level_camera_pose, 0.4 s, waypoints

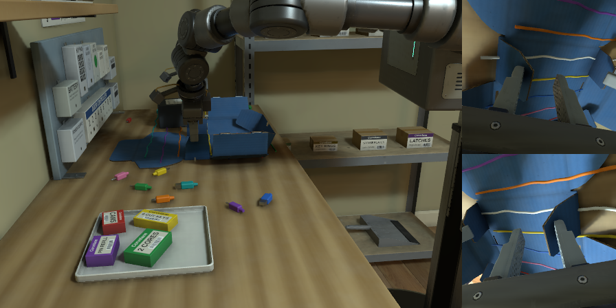R -114 303 1197, 4 88 -47, -7 47 88, 38. L -102 301 1045, -4 88 47, -7 -47 88, 37. Base. Camera 371, -1 33 94, 100 2 0
R472576549504588453493547588038 L475575511496588547493453588037 B500500500

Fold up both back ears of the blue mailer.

R472582543505581441493559580030 L474582517495581558494441581030
